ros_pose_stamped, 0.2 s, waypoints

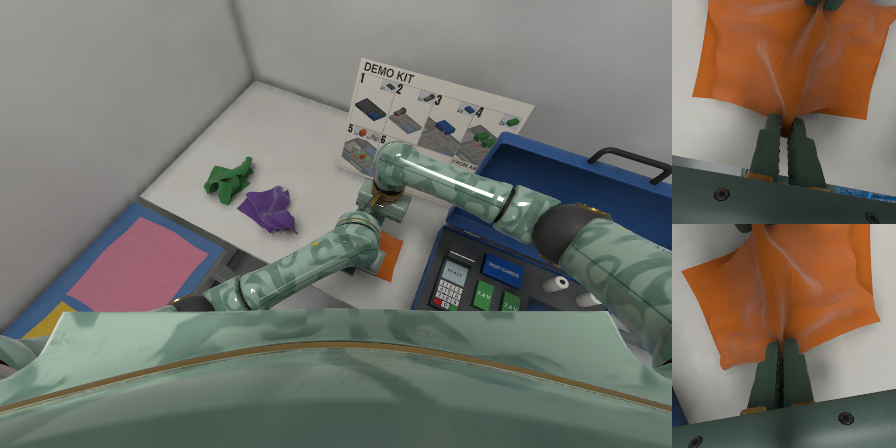R 396 -100 69, -15 8 -98, 46 89 0, 3. L 302 -47 69, 16 -6 -98, -45 -89 -2, 9. Base. Head 0 63. Camera 95 0 671, 45 0 -89, 0 -100 0
right_pose: {position: {x: 0.3965, y: -0.0998, z: 0.0691}, orientation: {x: -0.234, y: -0.968, z: -0.020, w: 0.084}}
right_gripper: {position: 0.0033}
left_pose: {position: {x: 0.3023, y: -0.0466, z: 0.0691}, orientation: {x: 0.969, y: -0.233, z: 0.087, w: 0.013}}
left_gripper: {position: 0.0087}
base: {forward: 0.0000, left: 0.0000, turn_left: 0.000}
head: {pan: -0.001, tilt: 1.100}

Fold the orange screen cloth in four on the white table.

right_pose: {position: {x: 0.3968, y: -0.0997, z: 0.0689}, orientation: {x: -0.234, y: -0.968, z: -0.020, w: 0.084}}
right_gripper: {position: 0.0053}
left_pose: {position: {x: 0.3037, y: -0.0454, z: 0.0696}, orientation: {x: 0.969, y: -0.233, z: 0.085, w: 0.015}}
left_gripper: {position: 0.0055}
